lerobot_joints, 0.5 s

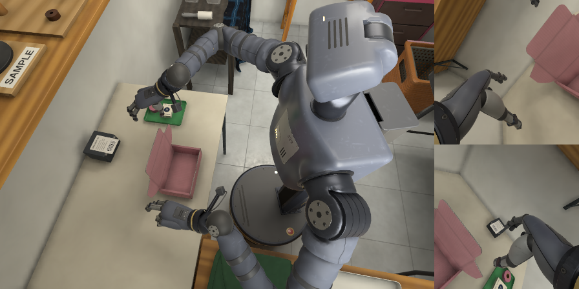R joints 60 55 -54 124 39 -79 52, 550 -214 315, 23 -3 -97, 97 11 22, 78, tips 15 -1 124, 24 91 126, 6 94 125, -10 40 66, -21 39 60. L joints 26 47 -42 135 11 -64 33, 505 140 255, 50 0 -87, -76 47 -44, 96, tips 15 12 123, 24 -105 124, 6 -106 125, -9 -40 67, -21 -39 60. Torso joints 764. Base. Camera 323 280 1031, -1 -43 -90, -99 12 -4
{"right_j1.pos": 59.7, "right_j2.pos": 55.5, "right_j3.pos": -54.5, "right_j4.pos": 124.1, "right_j5.pos": 39.2, "right_j6.pos": -79.3, "right_j7.pos": 52.5, "right_grip.pos": 82, "right_thumb_x.pos": 15.3, "right_thumb_y.pos": -0.8, "right_thumb_z.pos": 124.4, "right_index_x.pos": 23.7, "right_index_y.pos": 90.8, "right_index_z.pos": 125.6, "right_middle_x.pos": 6.1, "right_middle_y.pos": 94.4, "right_middle_z.pos": 125.3, "right_ring_x.pos": -9.9, "right_ring_y.pos": 39.9, "right_ring_z.pos": 66.3, "right_little_x.pos": -20.8, "right_little_y.pos": 38.5, "right_little_z.pos": 60.1, "left_j1.pos": 26.5, "left_j2.pos": 47.3, "left_j3.pos": -41.8, "left_j4.pos": 134.8, "left_j5.pos": 11.3, "left_j6.pos": -63.6, "left_j7.pos": 33.1, "left_grip.pos": 100, "left_thumb_x.pos": 15.1, "left_thumb_y.pos": 12.3, "left_thumb_z.pos": 123.0, "left_index_x.pos": 23.9, "left_index_y.pos": -105.4, "left_index_z.pos": 124.4, "left_middle_x.pos": 5.9, "left_middle_y.pos": -106.2, "left_middle_z.pos": 125.3, "left_ring_x.pos": -9.5, "left_ring_y.pos": -40.0, "left_ring_z.pos": 66.5, "left_little_x.pos": -21.1, "left_little_y.pos": -38.6, "left_little_z.pos": 59.7, "t1.pos": 764.3, "forward.pos": 0.0, "left.pos": 0.0, "turn_left.pos": 0.0}

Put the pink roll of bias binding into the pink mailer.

{"right_j1.pos": 54.5, "right_j2.pos": 66.6, "right_j3.pos": -57.4, "right_j4.pos": 106.2, "right_j5.pos": 66.0, "right_j6.pos": -49.9, "right_j7.pos": 1.0, "right_grip.pos": 65, "right_thumb_x.pos": 15.3, "right_thumb_y.pos": 13.6, "right_thumb_z.pos": 124.5, "right_index_x.pos": 23.8, "right_index_y.pos": 84.5, "right_index_z.pos": 125.6, "right_middle_x.pos": 6.0, "right_middle_y.pos": 85.9, "right_middle_z.pos": 125.3, "right_ring_x.pos": -9.9, "right_ring_y.pos": 39.9, "right_ring_z.pos": 65.1, "right_little_x.pos": -20.9, "right_little_y.pos": 39.5, "right_little_z.pos": 59.1, "left_j1.pos": 26.5, "left_j2.pos": 47.2, "left_j3.pos": -41.8, "left_j4.pos": 134.8, "left_j5.pos": 11.3, "left_j6.pos": -63.6, "left_j7.pos": 33.1, "left_grip.pos": 100, "left_thumb_x.pos": 15.0, "left_thumb_y.pos": 12.0, "left_thumb_z.pos": 123.1, "left_index_x.pos": 23.1, "left_index_y.pos": -105.7, "left_index_z.pos": 124.2, "left_middle_x.pos": 6.0, "left_middle_y.pos": -106.2, "left_middle_z.pos": 125.3, "left_ring_x.pos": -9.5, "left_ring_y.pos": -40.0, "left_ring_z.pos": 66.5, "left_little_x.pos": -20.8, "left_little_y.pos": -38.7, "left_little_z.pos": 59.8, "t1.pos": 764.3, "forward.pos": -0.1, "left.pos": 0.0, "turn_left.pos": 0.0}
